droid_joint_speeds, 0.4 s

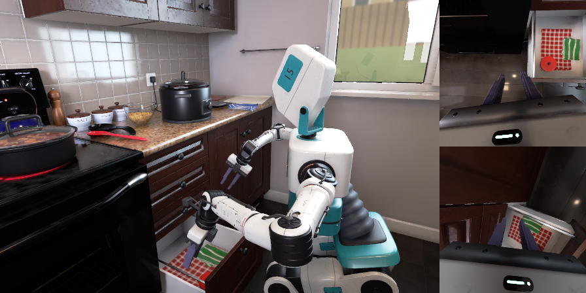R joints 79 60 -88 131 50 -83 -7, 470 -242 579, 52 -8 -85, -84 13 -52, 36. L joints 107 81 -114 125 75 -66 -140, 443 341 580, 37 -5 -93, -13 -99 0, 45. Torso joints 20. Base. Camera 116 1051 1226, 27 -91 -31, -96 -27 -3

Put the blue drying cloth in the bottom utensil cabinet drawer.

[0.04, 0.92, 0.15, 0.15, 0.29, 0.49, -0.81, 0.72, 0.00, 0.00, 0.00, 0.00, 0.00, 0.00, 0.00, 0.65, 0.000, 0.000, 0.000, 0.000]
